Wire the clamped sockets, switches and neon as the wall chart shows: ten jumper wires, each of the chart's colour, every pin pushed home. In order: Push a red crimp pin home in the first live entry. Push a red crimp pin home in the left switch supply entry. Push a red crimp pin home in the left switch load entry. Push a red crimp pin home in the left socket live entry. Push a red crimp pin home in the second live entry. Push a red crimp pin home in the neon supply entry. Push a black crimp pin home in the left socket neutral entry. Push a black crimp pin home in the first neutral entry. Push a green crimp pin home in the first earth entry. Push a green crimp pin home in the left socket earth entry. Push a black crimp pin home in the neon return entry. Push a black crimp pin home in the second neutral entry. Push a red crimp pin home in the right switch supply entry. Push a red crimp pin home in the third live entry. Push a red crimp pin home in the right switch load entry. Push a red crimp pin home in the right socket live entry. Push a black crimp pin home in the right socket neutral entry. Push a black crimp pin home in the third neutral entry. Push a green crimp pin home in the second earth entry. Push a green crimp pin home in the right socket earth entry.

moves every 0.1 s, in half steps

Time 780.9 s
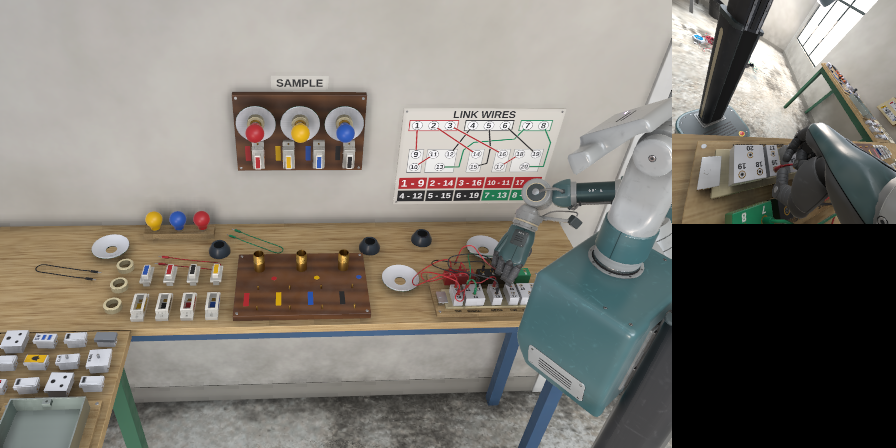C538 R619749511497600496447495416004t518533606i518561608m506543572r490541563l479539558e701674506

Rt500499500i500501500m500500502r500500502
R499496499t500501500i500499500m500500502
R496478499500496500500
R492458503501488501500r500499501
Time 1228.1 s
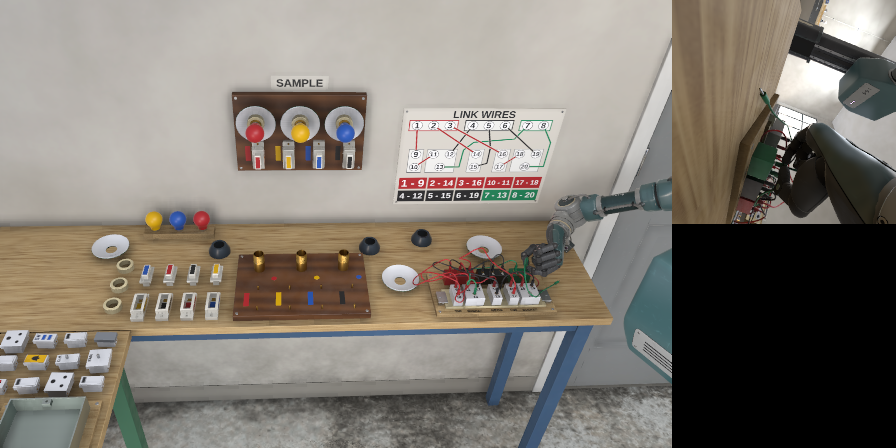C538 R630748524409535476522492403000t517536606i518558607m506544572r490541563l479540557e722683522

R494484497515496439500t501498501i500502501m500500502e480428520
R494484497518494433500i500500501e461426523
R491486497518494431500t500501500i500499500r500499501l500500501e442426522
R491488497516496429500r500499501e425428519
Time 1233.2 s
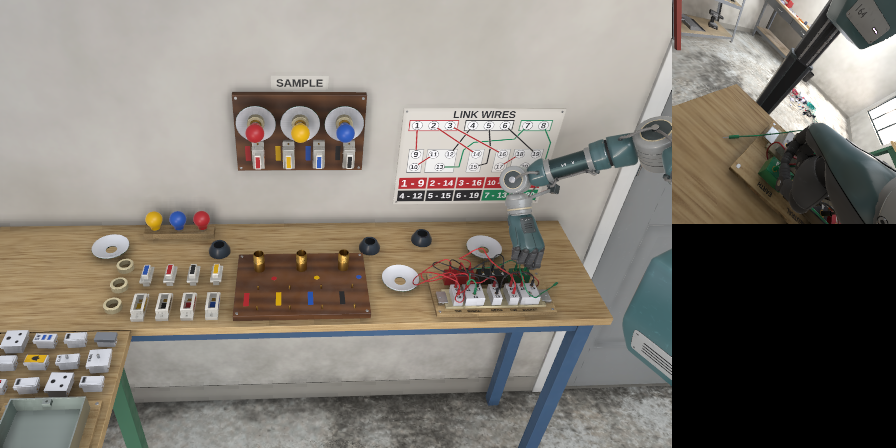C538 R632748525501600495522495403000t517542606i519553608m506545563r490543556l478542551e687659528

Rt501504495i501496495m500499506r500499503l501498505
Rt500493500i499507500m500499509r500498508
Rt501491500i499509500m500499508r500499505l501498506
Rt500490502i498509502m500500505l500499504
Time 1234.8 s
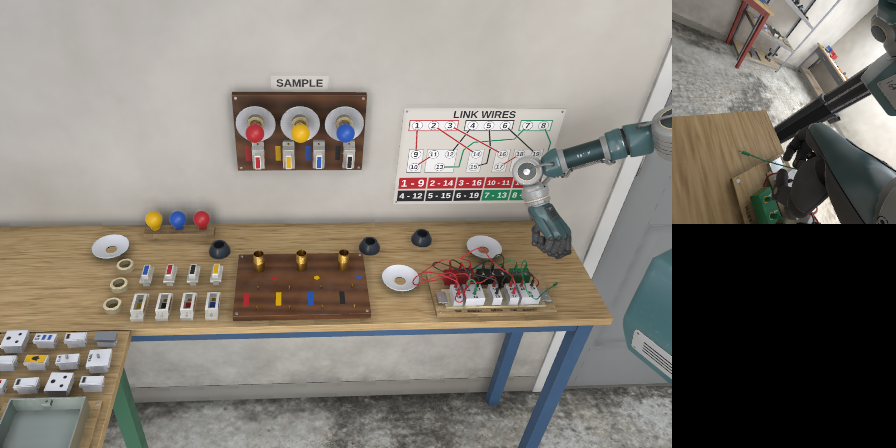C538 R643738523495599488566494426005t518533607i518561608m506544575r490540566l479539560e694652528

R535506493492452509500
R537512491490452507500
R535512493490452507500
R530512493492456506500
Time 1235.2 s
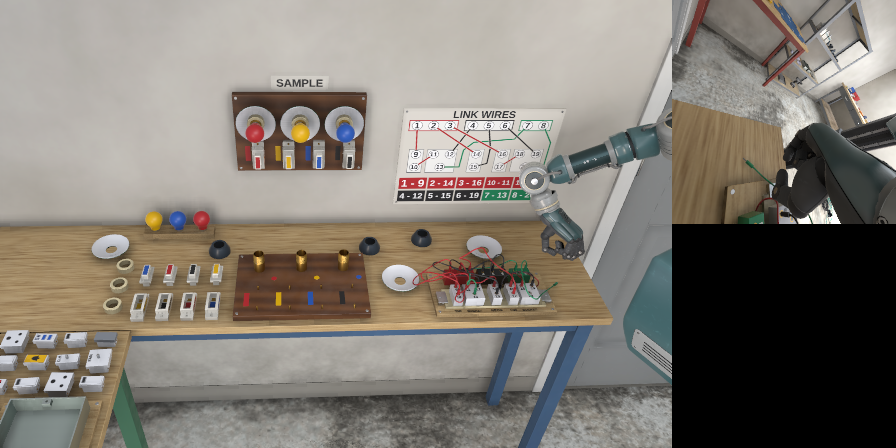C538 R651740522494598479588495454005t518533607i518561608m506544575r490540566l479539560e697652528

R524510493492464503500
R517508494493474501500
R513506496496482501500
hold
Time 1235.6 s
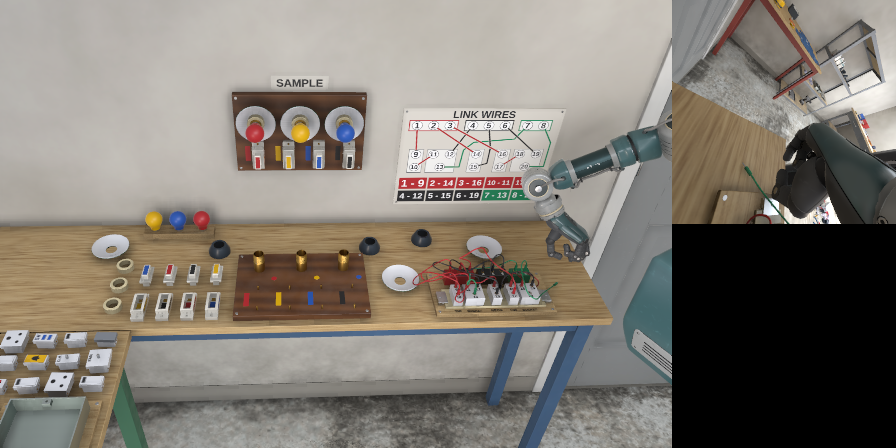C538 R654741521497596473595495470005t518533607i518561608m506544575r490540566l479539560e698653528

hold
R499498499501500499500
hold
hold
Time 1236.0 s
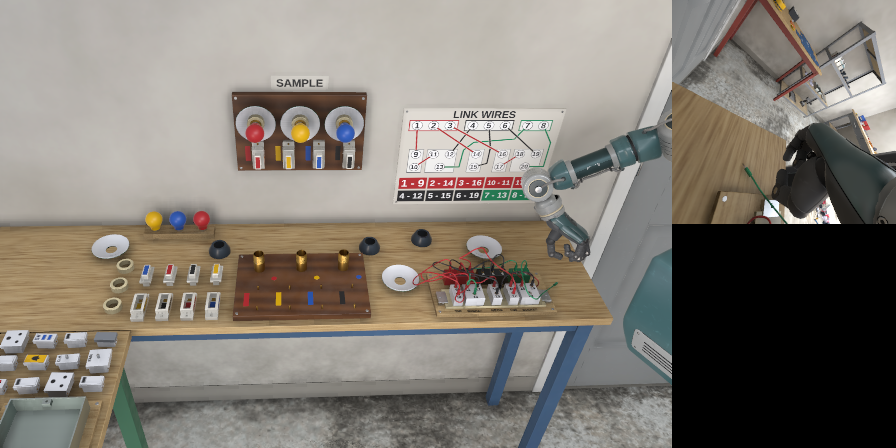C538 R654741521498596474595494470005t518533607i518561608m506544575r490540566l479539560e698653528

hold
hold
R497506494500512500500t500498500i500501500
R494512494497524500500
R494520494496536499500
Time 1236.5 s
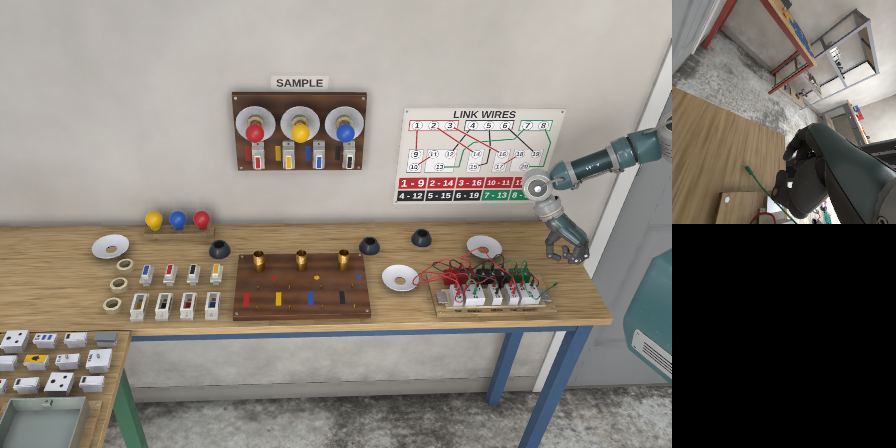C538 R653743521495596473591494460007t518531606i518562608m506544575r490540566l479539560e699654528

R493522493496544499500e510520501
R491524492497548500500
R490524493497548500500
R491524494494548500500
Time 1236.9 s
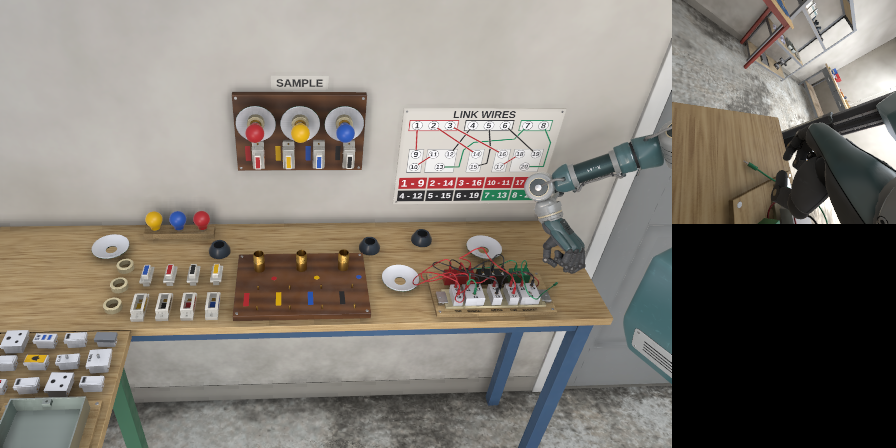C538 R652748520487596474575492434007t518531606i518562608m506544575r490540566l479539560e702659529

R491522494494546500500
R494520494496540501500
R494516494499532501500
R496510496499524501500
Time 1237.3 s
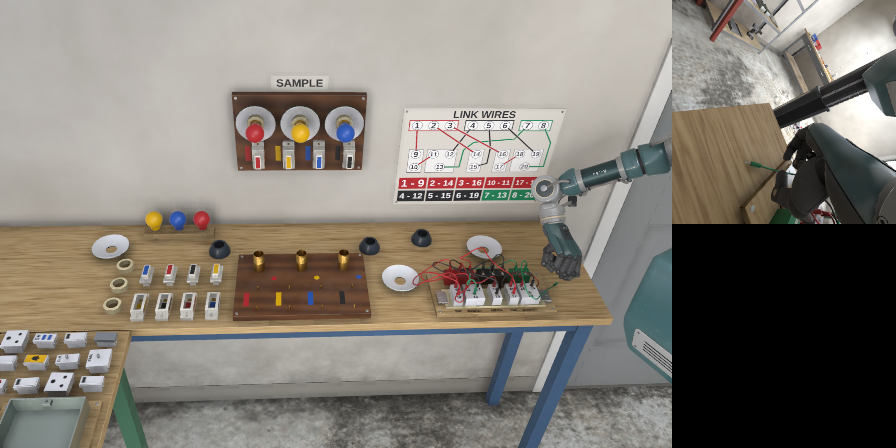C538 R650753520479595476551489415007t518531606i518562608m506544575r490540566l479539560e707663528

R496506496499516501500
R499504496500508500500
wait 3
R499498499
hold
hold
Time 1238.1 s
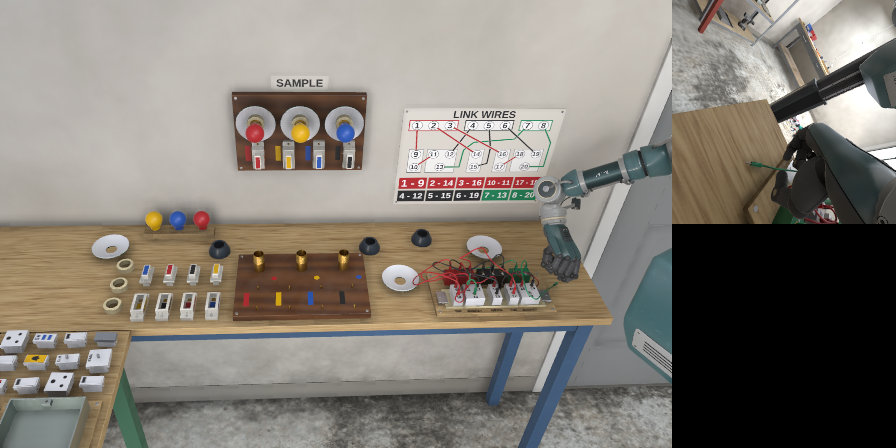C538 R650753519478595477546489412007t518531606i518562608m506544575r490540566l479539560e708664528

hold
R503508500506500491500
R506520503511498480500
R507534504515496470500e460516503
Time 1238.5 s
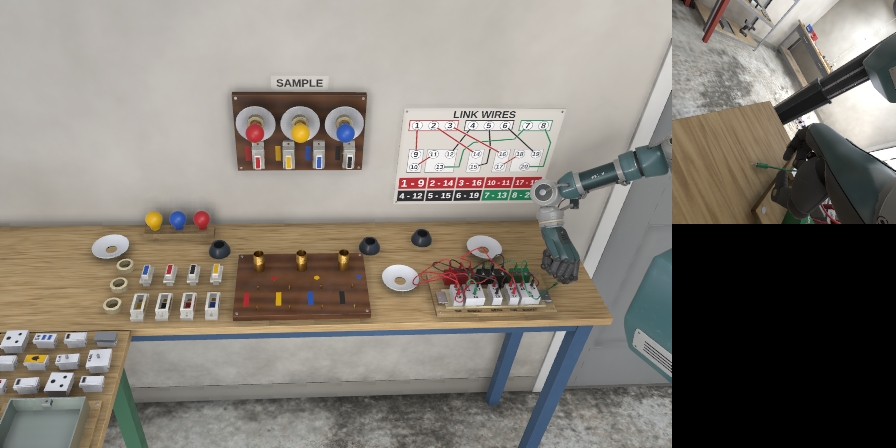C538 R651756520487597481546489412007t518531606i518562608m506544575r490540566l479539560e706664528

R507540504517494469500e452526503
R509538503513496476500e466524500
R507528501508498486500e477524500
R504520499504500493500e490520499
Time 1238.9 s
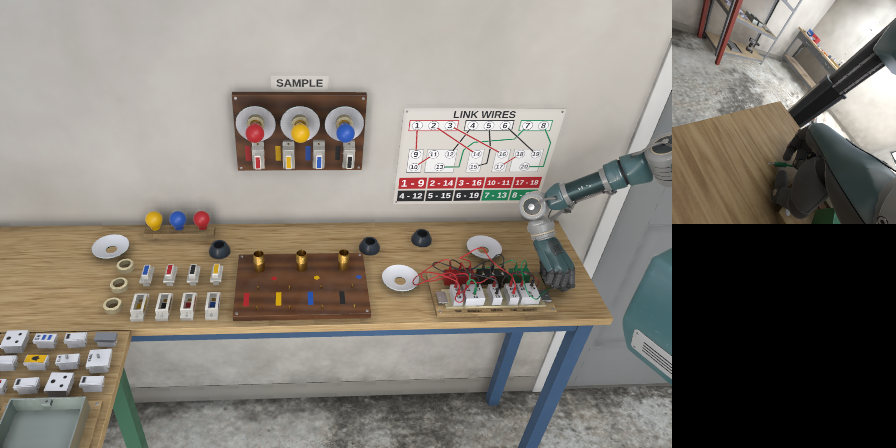C538 R653764522502599489547489412007t518531606i518562608m506544575r490540566l479539560e699669529

R500512497e496518499
Re501514499
R500504497
hold
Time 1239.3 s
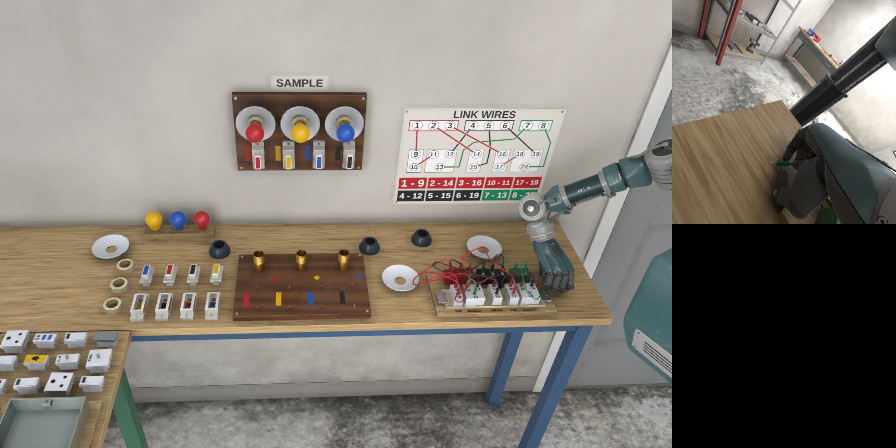C538 R653765522502599489547490412006t518532605i518562608m506544575r490540566l479539560e699671528

hold
R500498497
R500492497t500499502
Rt500499502
Rt500500501
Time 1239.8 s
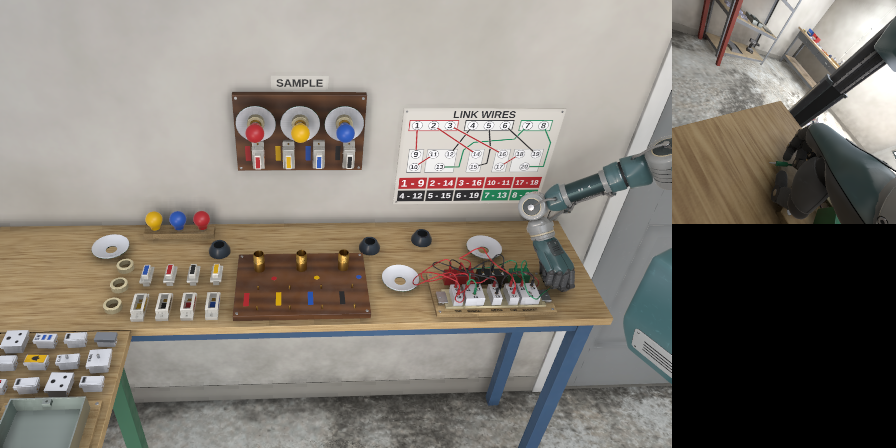C538 R653764522503599489547489412007t518531607i518562608m506544575r490540566l479539560e699671528

Rt500500499
hold
Rt500503500i500497500
Rt500505500i501495500
Ri501495500
Ri501494500
Rt500502500i500495500
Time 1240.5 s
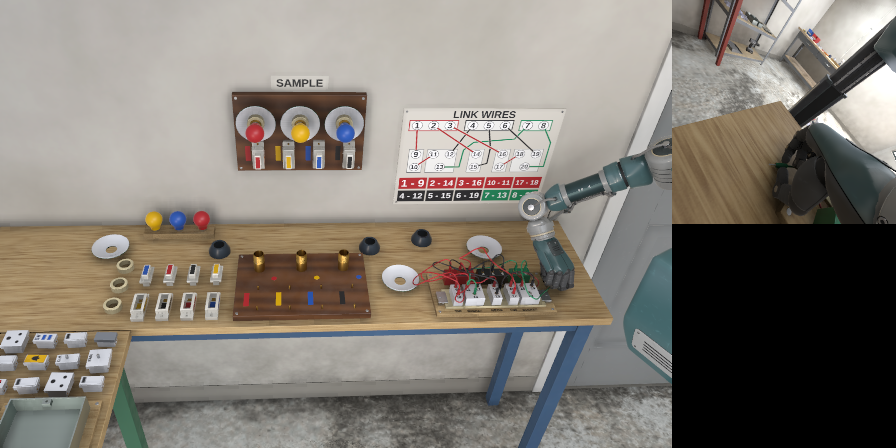C538 R653764522503599489547489412000t518536607i519557608m506544575r490540566l479539560e699671528

Ri500495500
Rt501502498i501495497m500500499l500500499
Rt502513491i503486490m500500497r500500498l500501498
Rt503522483i505479482m500500497r500500497l501500497
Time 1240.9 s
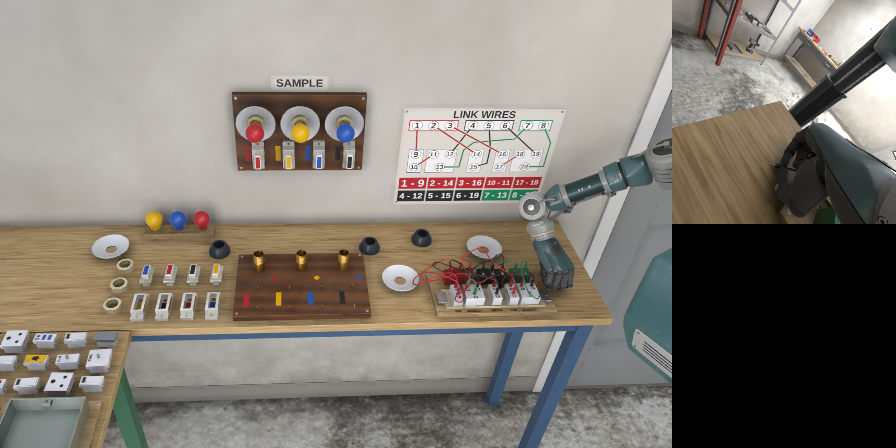C538 R653764522502599489547489412000t518537606i519553607m506544573r490540566l478539559e699671528

Rt503524482i505479482m500500497r500500497l501501497
Rt504525481i506477480m500500497r500500497
Ri506476480m500500497r500500497l501500498
Rt504526481m500500497r500500497l500500498
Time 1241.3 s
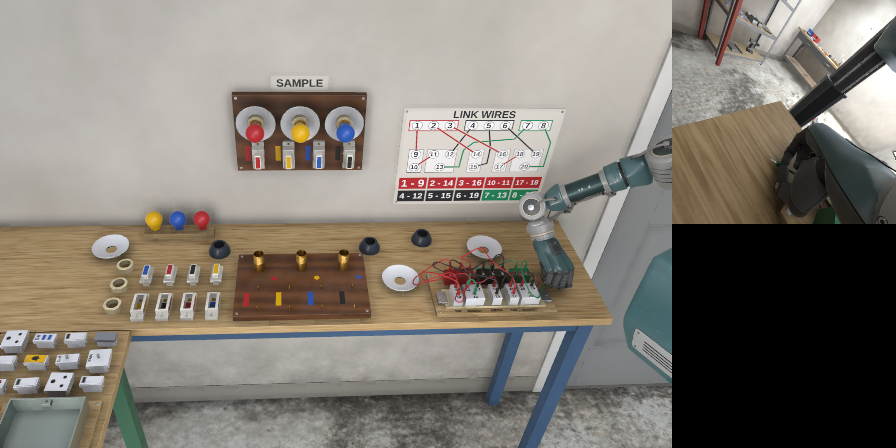C538 R653764522502599489547489412000t519538606i519552607m506544570r490540562l479540556e699671528

Rt503526480m500500497r500500497l500500498
hold
Rt504527479i507475478m500500497r500501497l500501498
R500498497
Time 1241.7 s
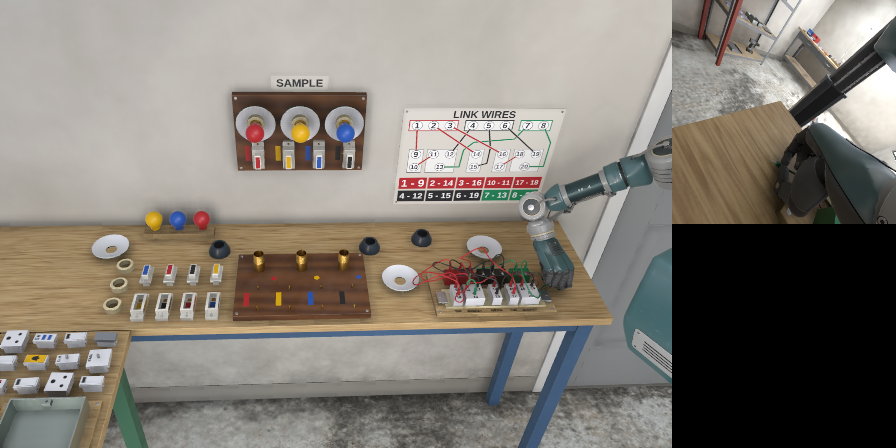C538 R653764522502599489547489412000t518538606i519553608m506544566r490540559l479540554e699671528

R500494497
R500490497m500501498r499501499l500501498
R499480496
R499474496
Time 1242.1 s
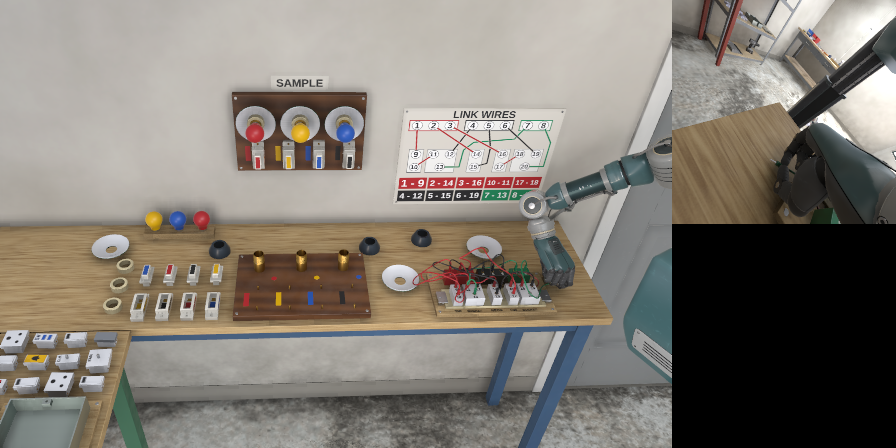C538 R653762522502599489547489412000t518538606i519553608m506545563r490541557l478541551e700669528

R500470497r500502499
R500474497
R500482497
hold
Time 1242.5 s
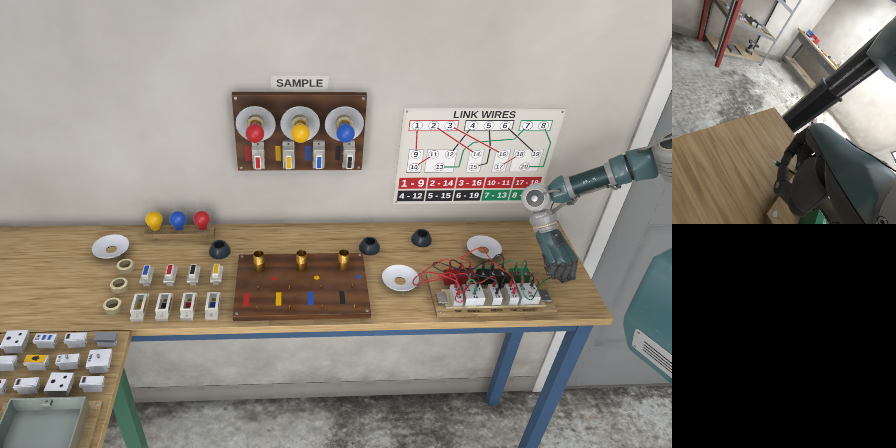C538 R653757522502599489547489412000t518538606i519553608m506545563r490543556l478542551e701667529

hold
hold
hold
hold
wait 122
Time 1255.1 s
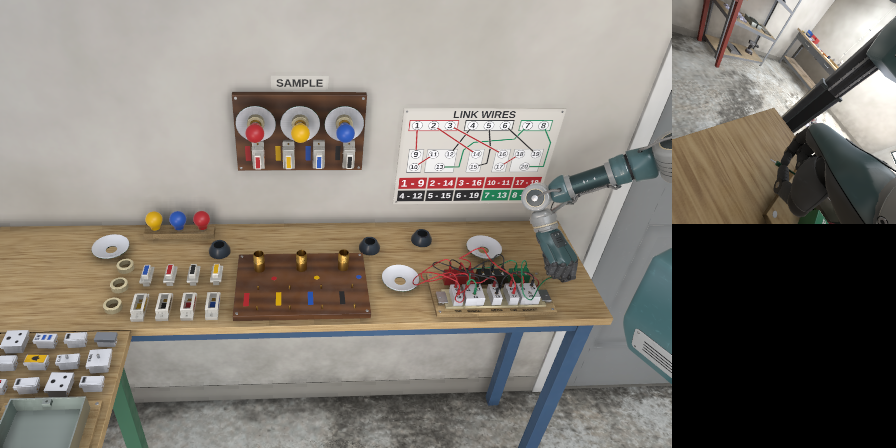C538 R653757522503599489547489412000t518538606i519553608m506545563r490543556l478542551e701667529

Re487486502
Re476476502
R497498497
hold
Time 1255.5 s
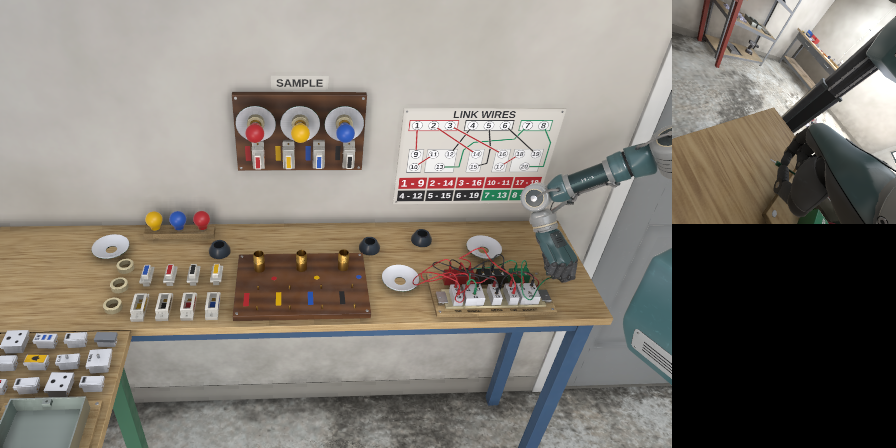C538 R653757522503599489547489412000t518538606i519553608m506545563r490543556l478542551e699664529

R501496499
R506480500499506510500
R507460501499512518500
R511440503497518528500e571458491
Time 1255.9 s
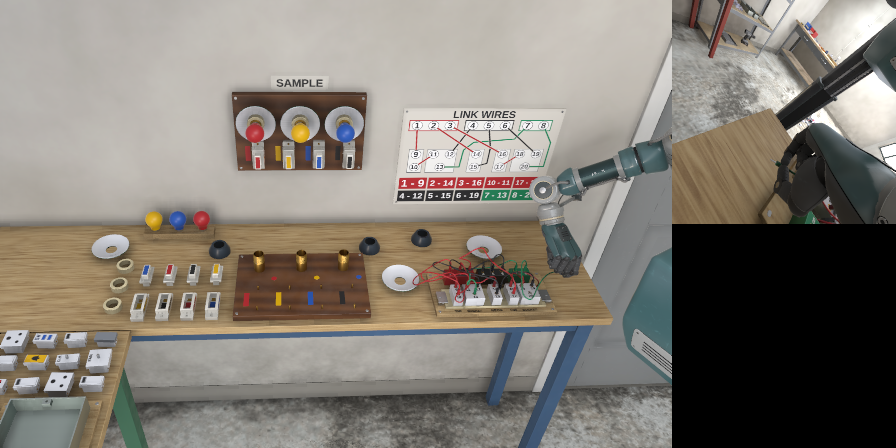C538 R654751522493599488542492410000t518538606i519553608m506545563r490543556l478542551e706662528

R510426504496522535500e590460482
R504414501496528541500
R496410496495532545500
R482408490495538545500
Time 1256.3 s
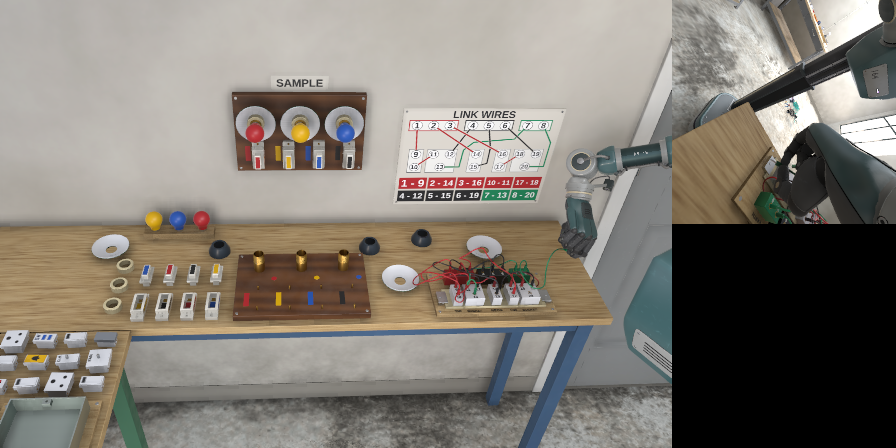C538 R653733523461592491523500403000t518538606i519553608m506545563r490543556l478542551e727655523

R467416485495542545500
R459438476496546541500
R456462471500552537500
R453486465502556533500
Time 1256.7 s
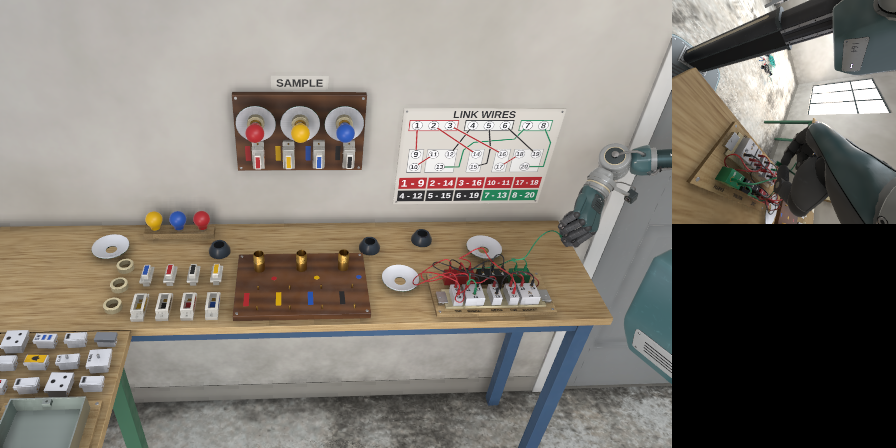C538 R643721519437577508487500401000t518538606i519553608m506545563r490543556l478542551e745657514

R454506461506558528500
R456526459507560524500e531510474
R459538462509558520500e507500493
R466536469507546516500e486484511
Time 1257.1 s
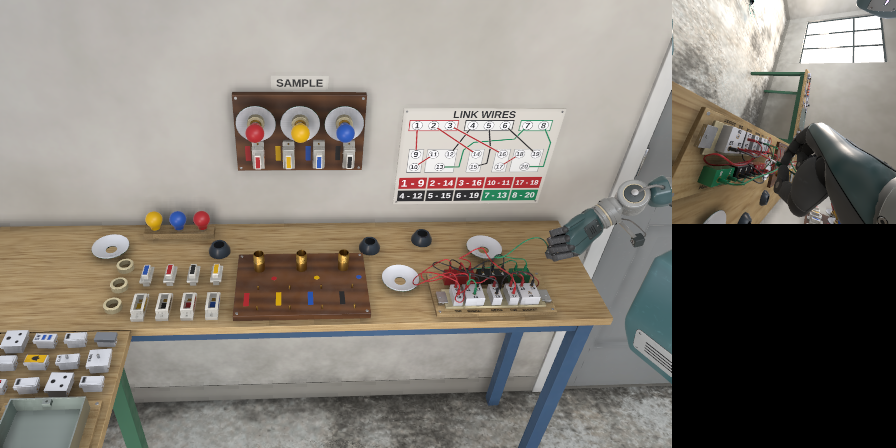C538 R635726513435565540448500415000t518538606i519553608m506545563r490543556l478542551e751659509

R474530475506534511500
R480528480506528508500e456474530
R483530483506526506500e456500527
R484542485504532504500e456528530
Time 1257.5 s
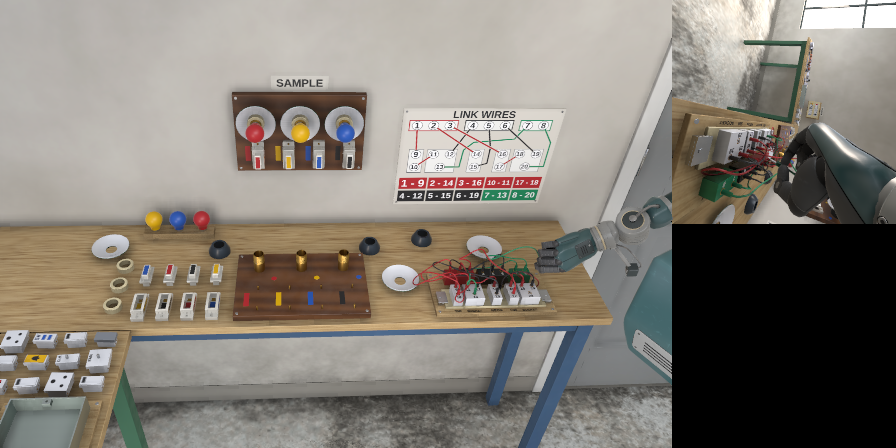C538 R631732510442560555431500427000t518538606i519553608m506545563r490543556l478542551e741654516

R482552485506538506500e451558533
R483552489507536504500
R487540490506526503500e469564514
R493520493503516503500e487542504
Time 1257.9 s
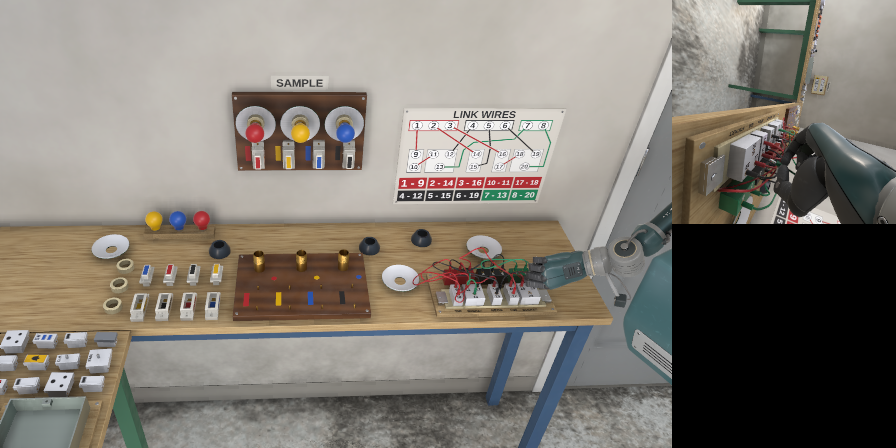C538 R628742509454557569417500445000t518538606i519553608m506545563r490543556l478542551e731666521

R499508496e499520499
hold
hold
hold
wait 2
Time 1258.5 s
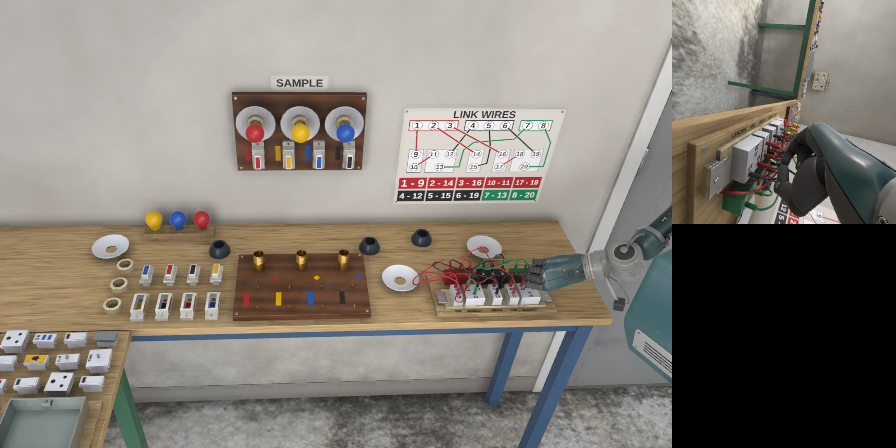C538 R628742509455556569416499446000t518538606i519553608m506545563r490543556l478542551e731668521

hold
hold
hold
hold
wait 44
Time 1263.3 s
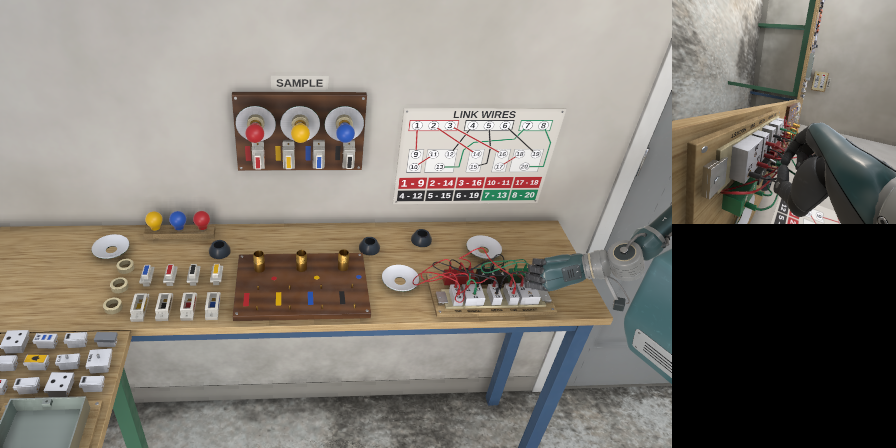C538 R628742509455556569416499446000t518538606i519553608m506545563r490543556l478542551e731668521

R499508496503500500500
R497516494504500499500e501520499
R499520493504500499500e501528496
R500518494504500499500e504522496
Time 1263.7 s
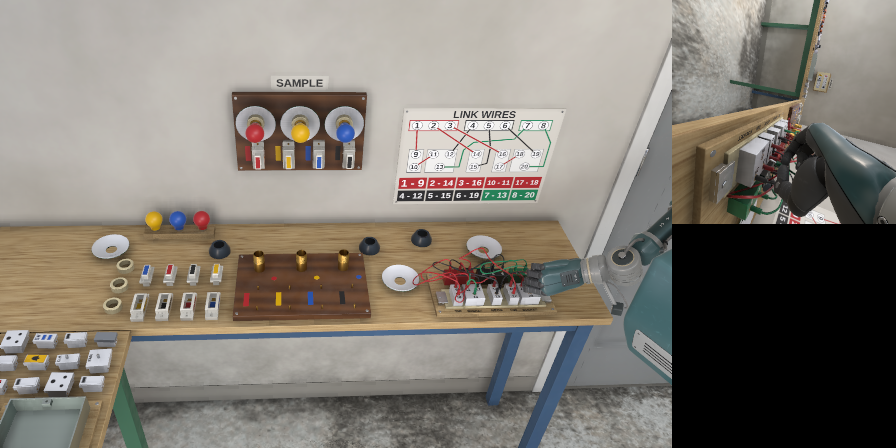C538 R628746508455555571416501446000t518538606i519553608m506545563r490543556l478542551e730672521

R499512496e503514497
Re503508497
hold
hold
hold
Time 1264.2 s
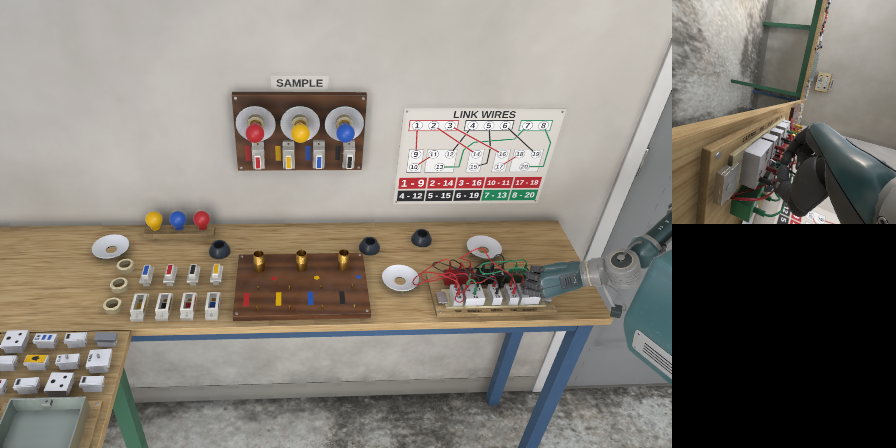C538 R628747508455554571416502446000t518538606i519553608m506545563r490543556l478542551e730674521

hold
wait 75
R500500497503500500500
R501500496511500506500e515522490
R501500493520500511500e527546479
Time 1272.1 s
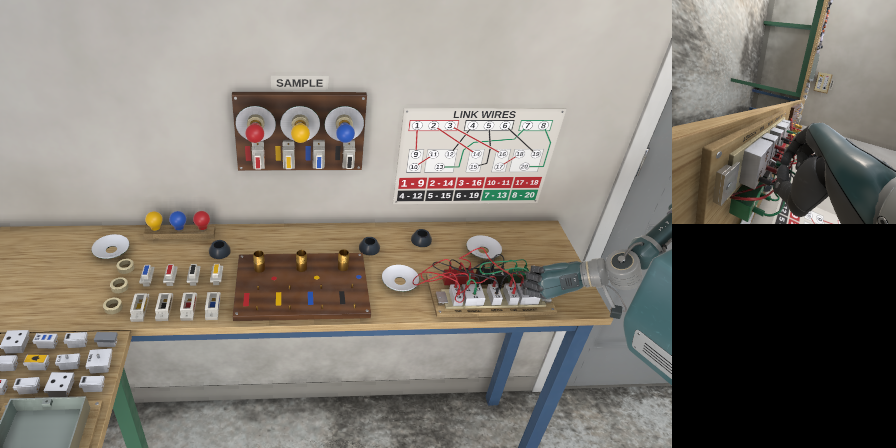C538 R628747508455551573416502446000t518538606i519553608m506545563r490543556l478542551e731676521

R506500491528500517500e532560470
R506502491534498522500e527558470
R506502491531498520500e515544479
R503502491523498514500
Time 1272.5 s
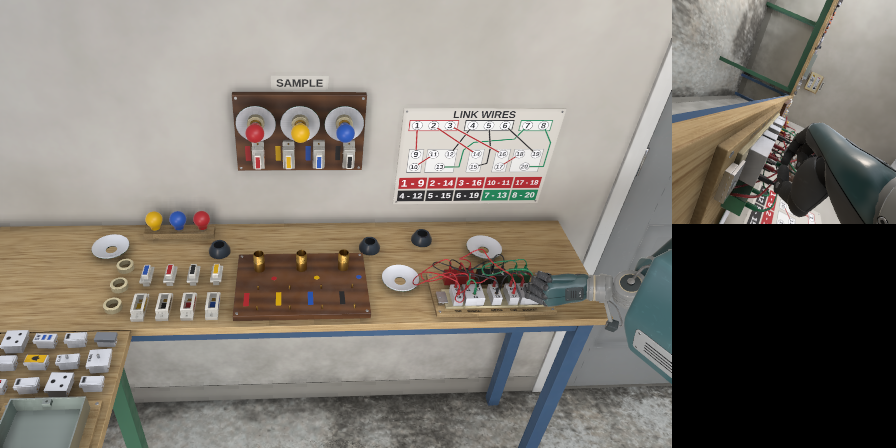C538 R629746507449528581416502446000t518538606i519553608m506545563r490543556l478542551e736687515

R499500493516500510500
R500500494510500507500
R500500497507500504500
R500500497
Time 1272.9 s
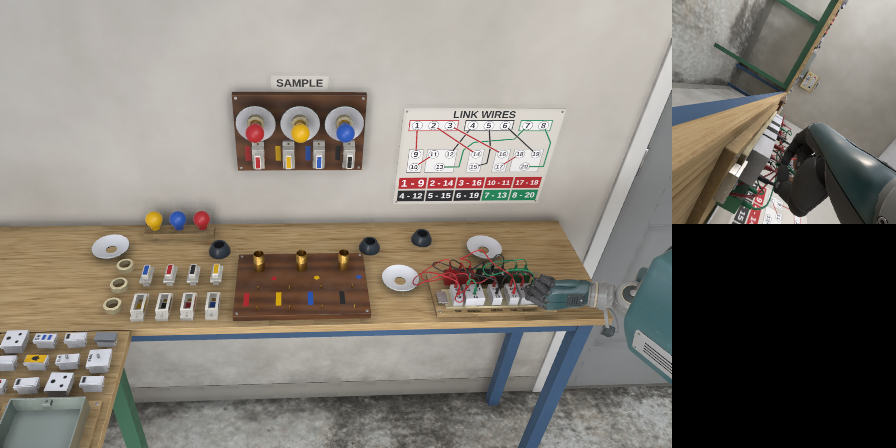C538 R629746507447519583416502446000t518538606i519553608m506545563r490543556l478542551e735690514

hold
hold
hold
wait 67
R499502499
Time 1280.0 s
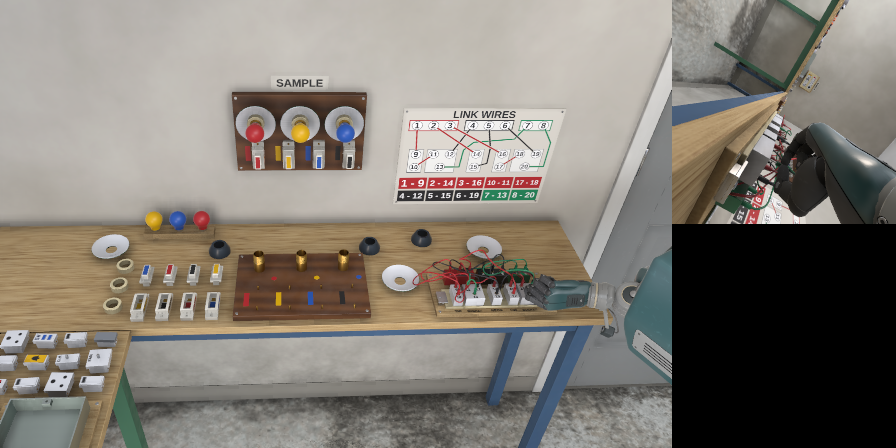C538 R629746507447518583416502446000t518538606i519553608m506545563r490543556l478542551e735690514

R497506497
R497510497
R499510499
hold
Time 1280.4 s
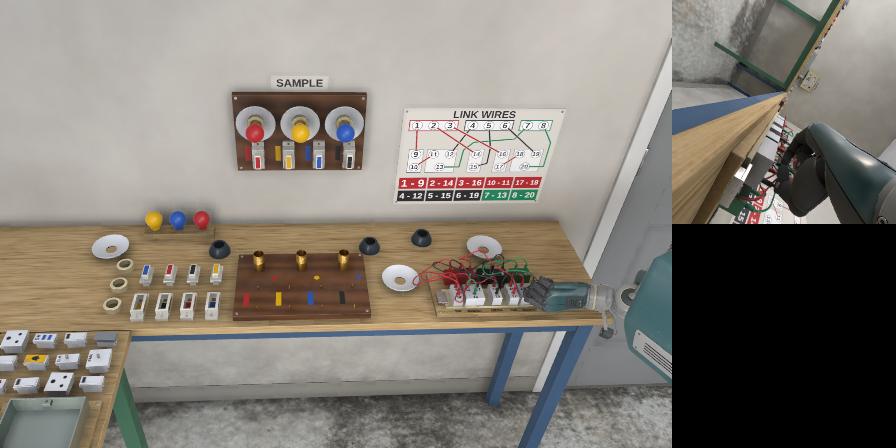C538 R629748506447518583416502446000t518538606i519553608m506545563r490543556l478542551e735691514

hold
R499504499
hold
hold
R499504499
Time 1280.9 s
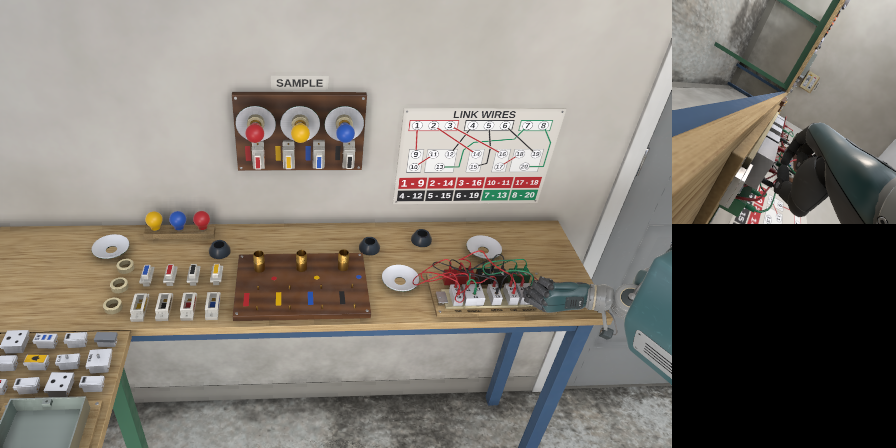C538 R629748506447518583416502446000t518538606i519553608m506545563r490543556l478542551e734691514

R499506499
hold
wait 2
R499506499499500501500
R499508499
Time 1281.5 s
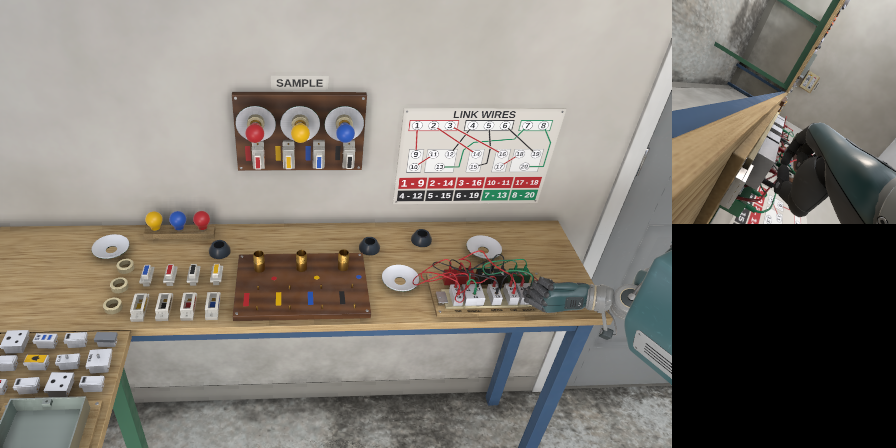C538 R629748506447518583416502446000t518538606i519553608m506545563r490543556l478542551e734691514

hold
hold
R499506499e507506493
Re524518479
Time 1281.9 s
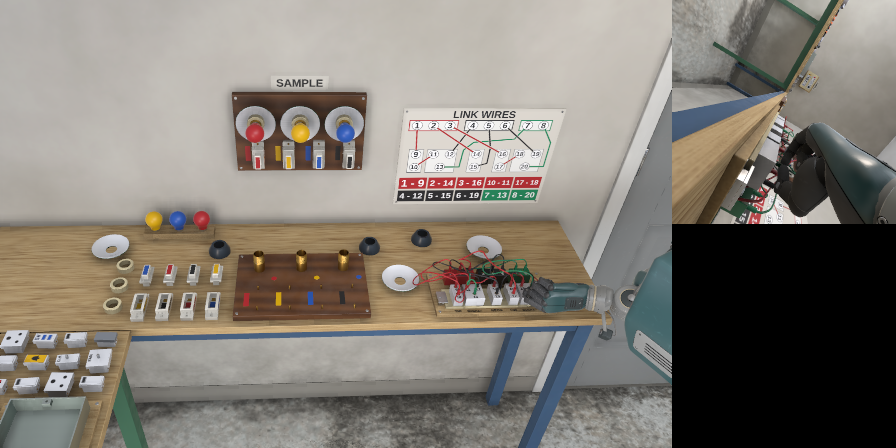C538 R628748507447518583416501446000t518538606i519553608m506545563r490543556l478542551e735692514

Re537528466
Re538530462
R500506497e535528462
Re534528460
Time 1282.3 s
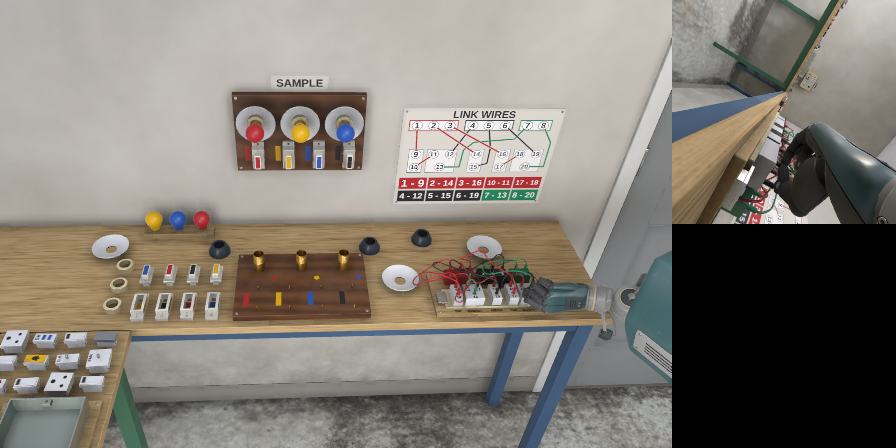C538 R629748507447518583416501446000t518538606i519553608m506545563r490543556l478542551e742698507

Re531528460
Re528526460
Re525526457
Re524526456
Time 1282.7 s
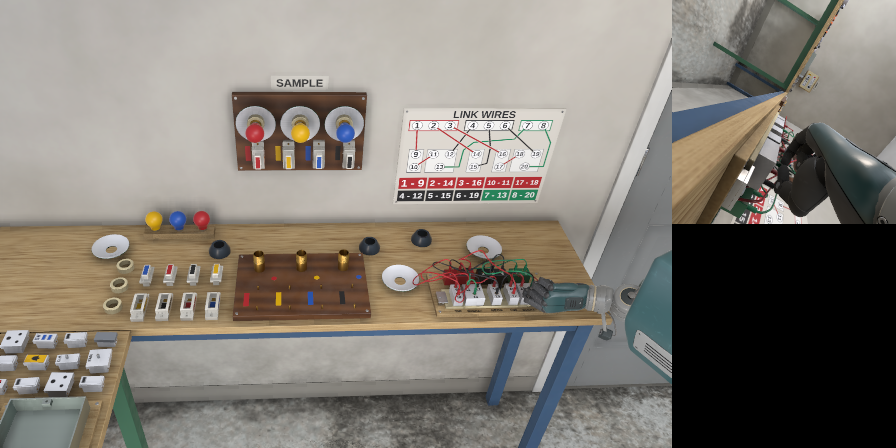C538 R629748507447518583416501446000t518538606i519553608m506545563r490543556l478542551e747703499

Re521528456
Re519528455
Re518528453
R497506497e515530450
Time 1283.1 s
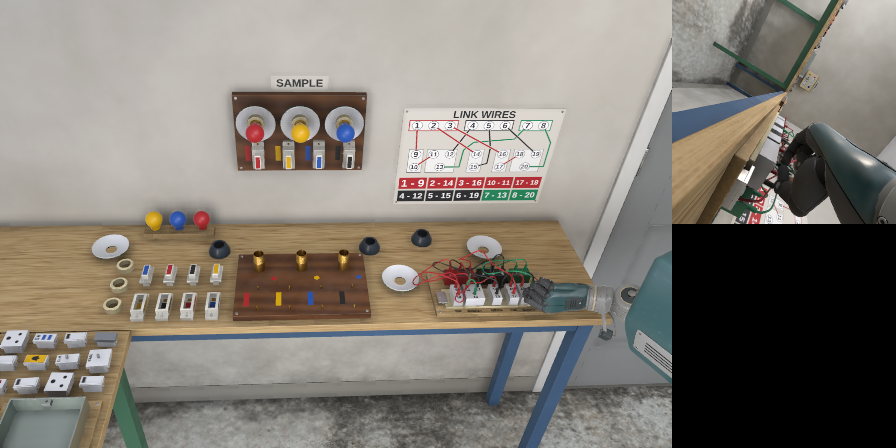C538 R629748507447518583416501446000t518539606i519553608m506545563r490543556l478542551e751709490

R497506497500498497500e515530448
Re512530445
R497506497500500500500e510530445
Re507532442
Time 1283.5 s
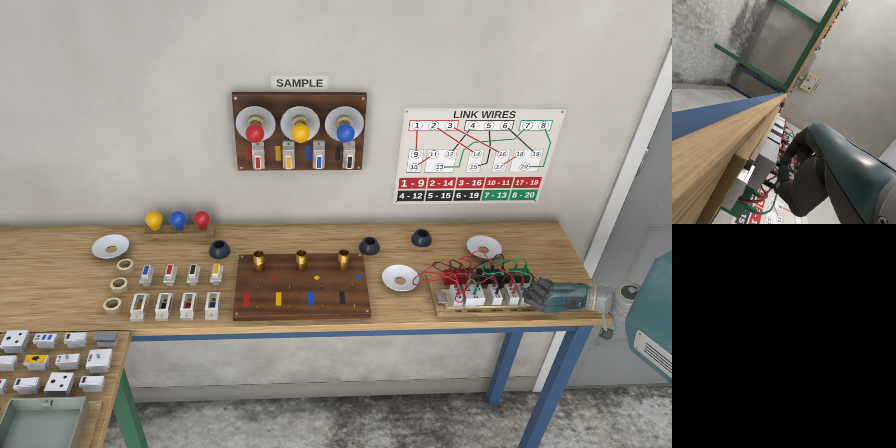C538 R629748507447519583416501446000t518538606i519553608m506545563r490543556l478542551e753715479

Re505530443
Re502528446
Re500524449
Re498522453
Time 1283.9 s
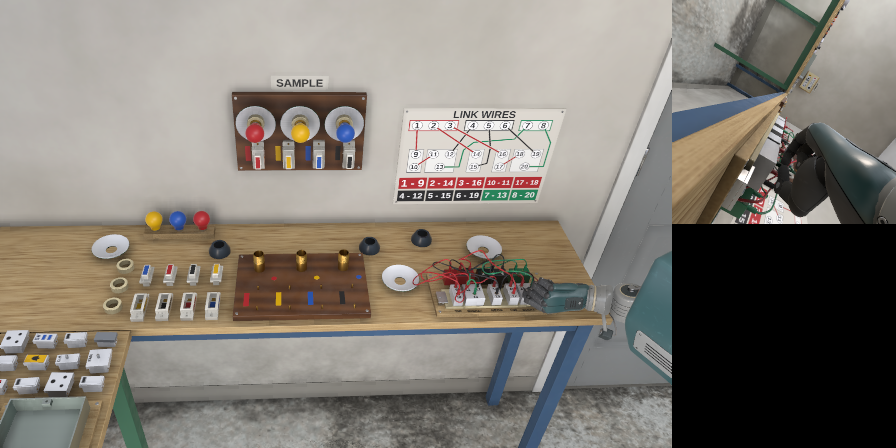C538 R629748507447519583416501446000t518538606i519553608m506545563r490543556l478542551e754720470

Re497520458
Re497518463
Re497514466
Re496512470
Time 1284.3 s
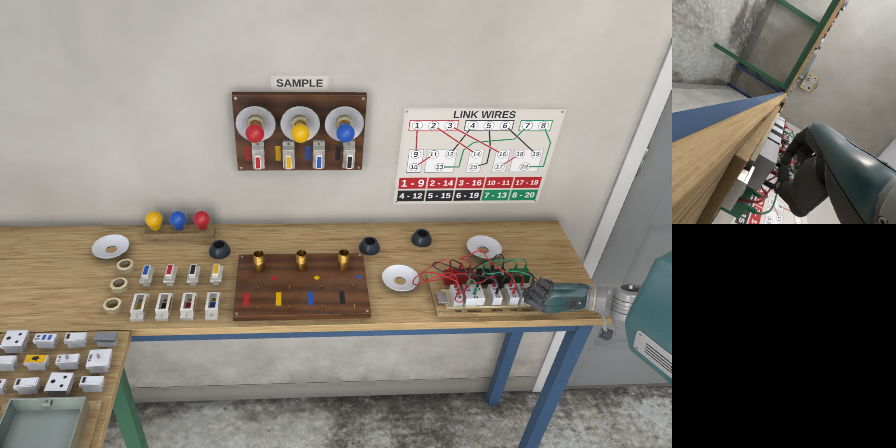C538 R629748507447518583416501446000t518538606i519553608m506545563r490543556l478542551e753723464

R497506497e496512473
Rt504526480e497510477
R497504497t503520486i504481485m500500502r500499502l500499501e498506484
R497500497497500497500t501507495i501495495m500499507r500498507l501498505e501498501
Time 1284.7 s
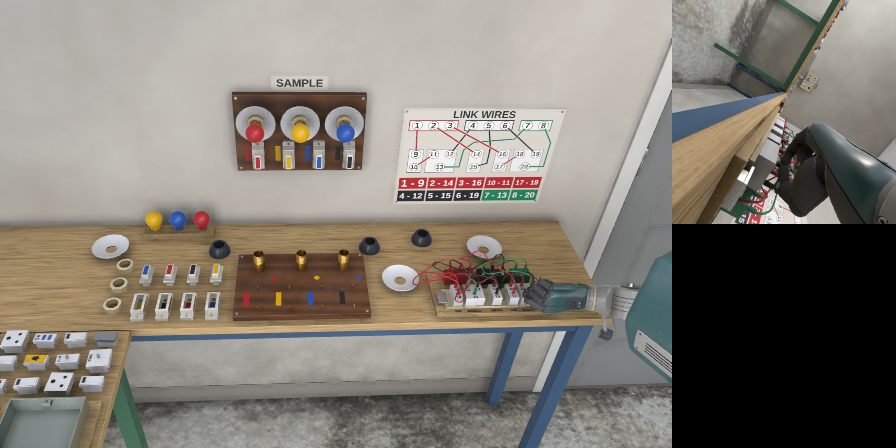C538 R629748507447518583416501446000t517538606i519553608m506545563r490543556l478541551e752724461

R496496499487500493500t500498500i499505500m500500507r500499506l501497506
R497492500476500487500t500497500i499506500m500500505r500499504l501499507
R499488501463500480500i499506500r500500502l500500504
R499488501453500473500t500498500i500503500m500500502r500500502l500500503
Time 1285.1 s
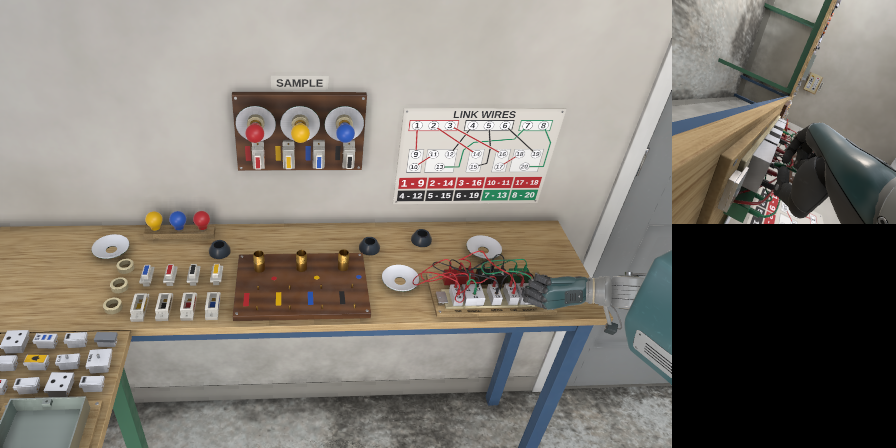C538 R628748506449532580416500446000t517536606i518557608m506544570r490541562l479539558e753717476

R500490503447500468500m500500502r500500502l500500501
R500490503443500466500i500499500m500500502r500500502
R501490501440500466500m500500502
R500490500440500466500r500499501e462450570
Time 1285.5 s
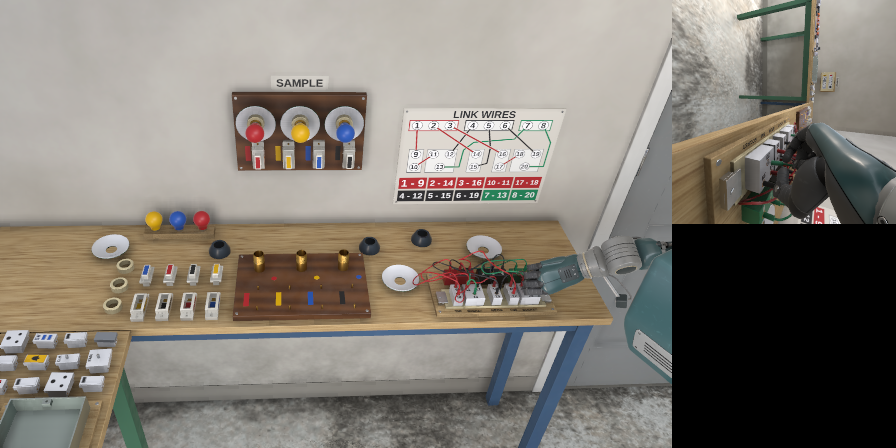C538 R629747507463574556416498446002t517535606i518559608m506544573r490541565l479539559e747703499

R499492501439498465500r500499501e457466558
R496494501436498465500m500500501
R494494500442498468500
R496494499449498472500
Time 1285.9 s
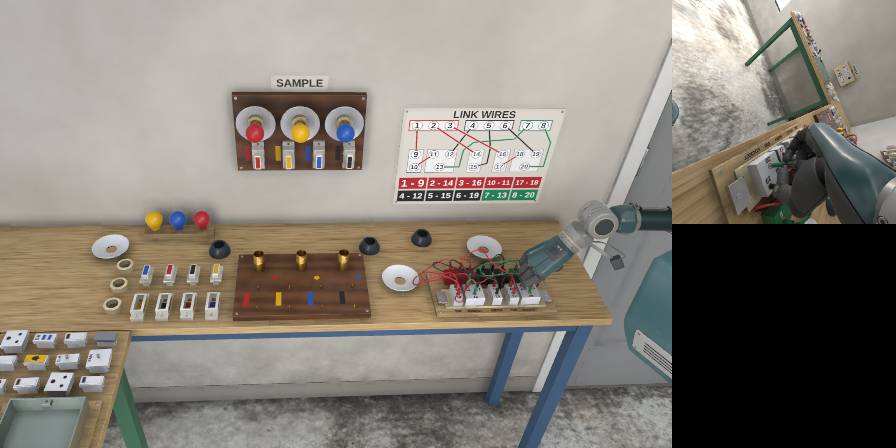C538 R629747506484597518416496446002t517535606i518559608m506544574r490540566l479539559e737698510

R497496497462498479500
R497496497474498486500m500500501
R497498497487500493500
R499500496494500497500
